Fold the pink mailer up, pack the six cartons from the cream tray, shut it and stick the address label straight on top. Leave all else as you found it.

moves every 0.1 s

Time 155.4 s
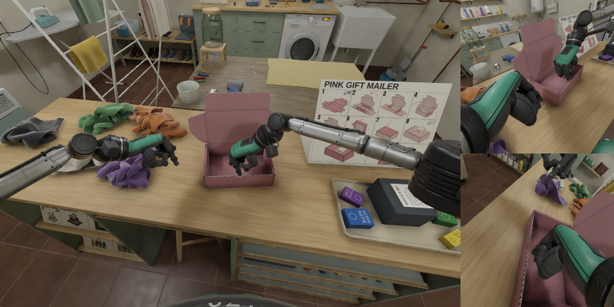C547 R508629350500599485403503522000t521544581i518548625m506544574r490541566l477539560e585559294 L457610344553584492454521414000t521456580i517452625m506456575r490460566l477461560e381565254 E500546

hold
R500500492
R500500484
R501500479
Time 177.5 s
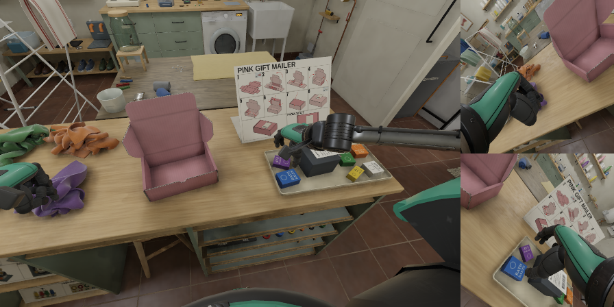C547 R545607352510598515463490592069t515504625i524589626m506588625r490541566l478539560e618536280 L401594306497599514518514403000t521456580i517453624m506456575r490460566l477461560e375534198 E481546

R514519497500503499500i500496500m500497500
R511520498500503499500t500505500
R508521499500503499500t500505500i500499500m500498500
R504523499500503499500t501516500i500494500m500492499r500500498l501501498
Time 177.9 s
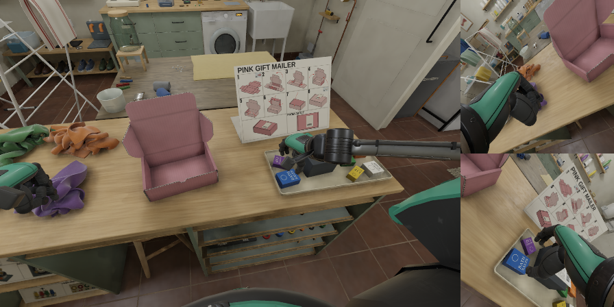C547 R549616351512598514467491594061t515509624i523585626m506584625r490541566l478539559e618536279 L401594306497599514518514403000t521456580i517453624m506456575r490460566l477461560e375534198 E481546

R502522499500503499500t500503500i500499500m500498500r500499500l501500500
R501515499t500498500m500502500
Rr500500501l500500501
hold
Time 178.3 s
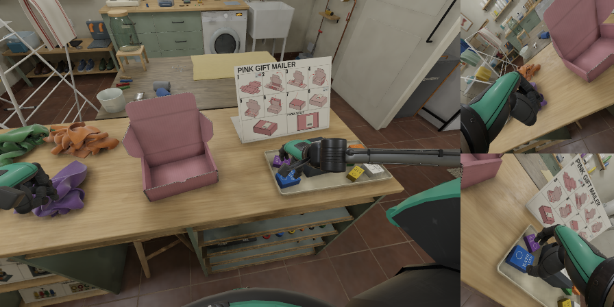C547 R549621351513598514469491595059t515510625i524584626m506584625r490540566l479539559e617539281 L401594306497599514518514403000t521456580i517453624m506456575r490460566l477461560e375534198 E481546

hold
hold
R500514500
R501528500
R501533499
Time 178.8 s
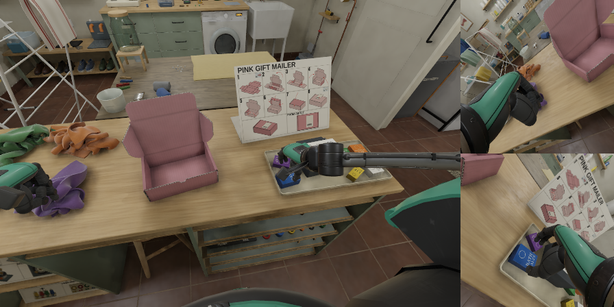C547 R550626351513598514469491594060t515510625i524584626m506584625r490540566l479539559e616541283 L401594306497599514518514403000t521456580i517453624m506456575r490460566l477461560e375534198 E481546

R500526499500501500500
R500521500
R500518500
R500511500
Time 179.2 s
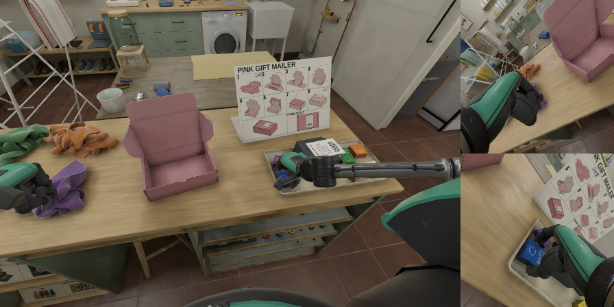C547 R550635351514598514469491595060t515510625i524584626m506584625r490540566l479539559e614545285 L401594306497599514518514403000t521456580i517453624m506456575r490460566l477461560e375534198 E481546

hold
hold
hold
Rt500506500i500495500m500494500
R500500500t500512500i500489500m500489500
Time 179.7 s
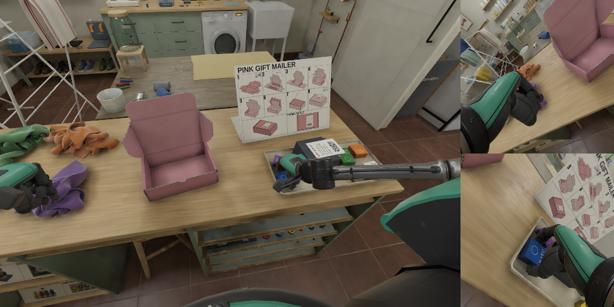C547 R550636351514598514469491595054t515512625i524581626m506581625r490540566l479539559e614546286 L401594306497599514518514403000t521456580i517453624m506456575r490460566l477461560e375534198 E481546

Rt500503500i500496500m500495500
Rt501511499i500496499m500496499r500500499l500500499
Rt502526494i499490498m500490497r500500497l500500497
Rt503540487i498482496m500483494l501500497
Rt503539487i498480496m499481494r500500497
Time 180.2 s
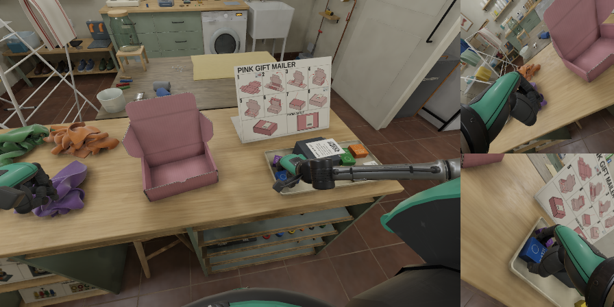C547 R550637351514598514469491595044t515518624i523578625m506578625r490540564l478539557e614546286 L401594306497599514518514403000t521456580i517453624m506456575r490460566l477461560e375534198 E481546

Rt503540486i498478495m499479493r500500497l501501498
Rl501501498
Rt504539486r500500497l500500498
Rt504538487r500500497l500500498
R501497500t503536488i499480496m500481494l500500498
